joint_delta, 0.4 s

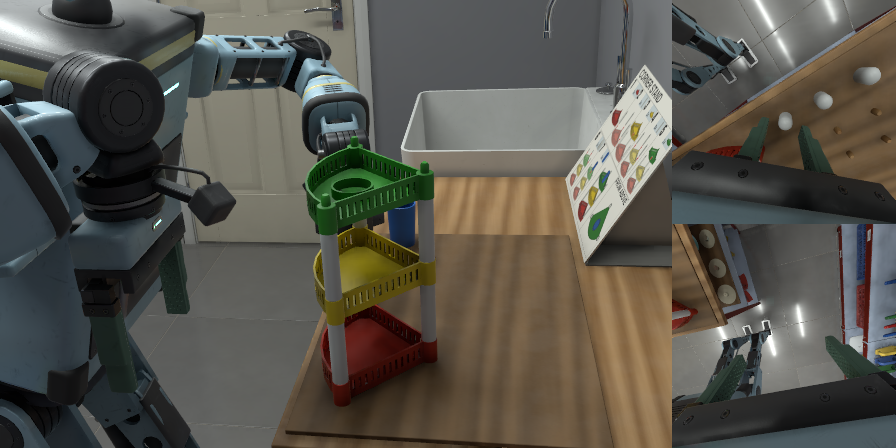R joints 113 89 -70 138 -70 107 -128, 268 -373 327, 0 0 -100, 0 -100 0, 110. L joints 87 63 -100 129 -113 75 24, 324 266 61, -1 -1 -100, 71 70 -2, 42. Torso joints 479. Base. Camera 551 -901 676, -19 89 -41, 98 18 -7

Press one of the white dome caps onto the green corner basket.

R500500500500500500500500 L490494496493483494509500 B500500500
